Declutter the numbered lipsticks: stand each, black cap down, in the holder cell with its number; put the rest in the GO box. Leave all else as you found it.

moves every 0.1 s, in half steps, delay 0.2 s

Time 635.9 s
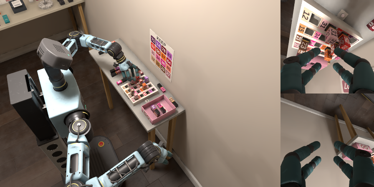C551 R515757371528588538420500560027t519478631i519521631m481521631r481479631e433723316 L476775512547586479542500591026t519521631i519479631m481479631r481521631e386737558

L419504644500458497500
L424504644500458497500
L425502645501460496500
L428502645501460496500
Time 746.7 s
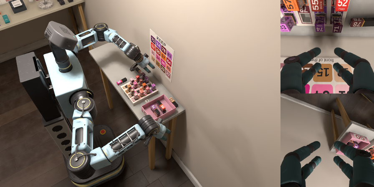C551 R516757400528589537420500560027t519478631i519521631m481521631r481479631e433722343 L504770525545585528446500584026t519521631i519479631m481479631r481521631e428729564

hold
hold
hold
hold
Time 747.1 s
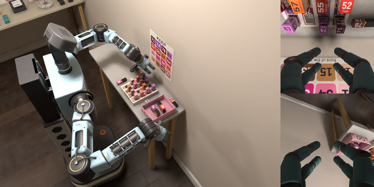C551 R516757397528588538420500560027t519478631i519521631m481521631r481479631e434722343 L504769522545585529446500584026t519521631i519479631m481479631r481521631e428729564

hold
hold
hold
R497466505 L475496522500506500500
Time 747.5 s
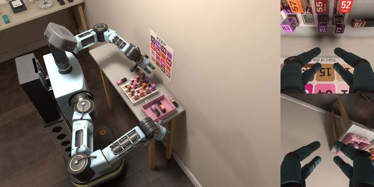C551 R516757398528588538420500560027t519478631i519521631m481521631r481479631e434722343 L504769523545585529446500584026t519521631i519479631m481479631r481521631e428729564

R494432508 L450492543500512500500
R488394531501502498500 L420486573499518502500
R479382558501504498500 L400484594498522503500
R468406595501506498500 L388482605498524503500
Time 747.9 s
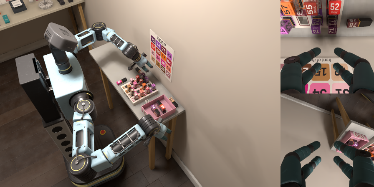C551 R516751399528588538420500560027t519478631i519521631m481521631r481479631e435722343 L500769527546585527450500586026t519521631i519479631m481479631r481521631e425729567

R459444625504508498500 L384482607498526503500
R452486645504508498500 L382482606499526504500
R449510650505510496500 L382482606499526504500
R443524651504510498500 L382482606499526504500
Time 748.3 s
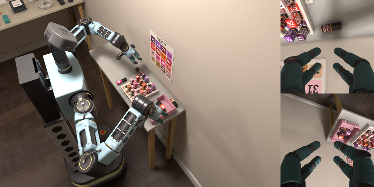C551 R511736415531588537422500563027t519478631i519521631m481521631r481479631e444721345 L482766544548585519463501593026t519521631i519479631m481479631r481521631e402729582

R442528650505510496500 L384482607499526504500
R439528650505508496500 L384480607499528504500
R437528649505508496500e627498598 L384480607499528504500
R433528648507508497500 L382480606499528504500
